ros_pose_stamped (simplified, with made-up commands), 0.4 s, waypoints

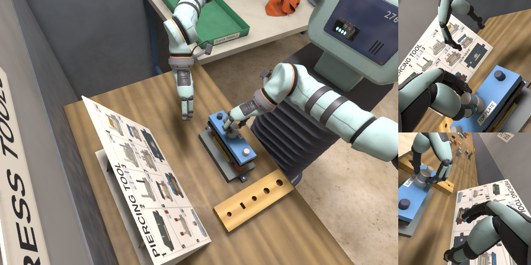R 491 -206 187, 0 0 -100, 59 81 0, 65, tips 13 0 104, 20 78 105, 5 79 105. L 413 -75 161, 0 1 -100, -94 35 0, 19, tips 13 -23 104, 20 -55 105, 5 -56 105. Base. Camera 784 114 741, -40 -35 -85, -75 66 9
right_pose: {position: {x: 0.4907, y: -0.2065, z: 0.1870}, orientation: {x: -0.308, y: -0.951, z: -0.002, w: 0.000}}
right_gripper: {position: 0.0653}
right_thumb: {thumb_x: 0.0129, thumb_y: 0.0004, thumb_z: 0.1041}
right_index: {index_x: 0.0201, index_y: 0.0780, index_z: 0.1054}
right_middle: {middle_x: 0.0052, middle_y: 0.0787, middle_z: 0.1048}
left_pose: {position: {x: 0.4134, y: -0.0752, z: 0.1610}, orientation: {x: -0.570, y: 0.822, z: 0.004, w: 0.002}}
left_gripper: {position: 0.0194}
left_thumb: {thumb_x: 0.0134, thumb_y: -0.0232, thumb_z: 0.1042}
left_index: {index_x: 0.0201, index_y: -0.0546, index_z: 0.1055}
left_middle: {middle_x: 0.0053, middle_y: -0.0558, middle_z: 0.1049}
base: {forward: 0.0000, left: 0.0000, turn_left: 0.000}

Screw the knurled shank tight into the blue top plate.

right_pose: {position: {x: 0.4901, y: -0.2065, z: 0.1866}, orientation: {x: -0.313, y: -0.950, z: -0.001, w: -0.001}}
right_gripper: {position: 0.0648}
right_index: {index_x: 0.0202, index_y: 0.0786, index_z: 0.1054}
right_middle: {middle_x: 0.0052, middle_y: 0.0792, middle_z: 0.1048}
left_pose: {position: {x: 0.4119, y: -0.0739, z: 0.1590}, orientation: {x: -0.192, y: 0.981, z: 0.007, w: 0.002}}
left_gripper: {position: 0.0044}
left_thumb: {thumb_x: 0.0142, thumb_y: -0.0400, thumb_z: 0.0985}
left_index: {index_x: 0.0191, index_y: -0.0446, index_z: 0.1023}
left_middle: {middle_x: 0.0051, middle_y: -0.0477, middle_z: 0.1017}
base: {forward: 0.0000, left: -0.0001, turn_left: 0.000}
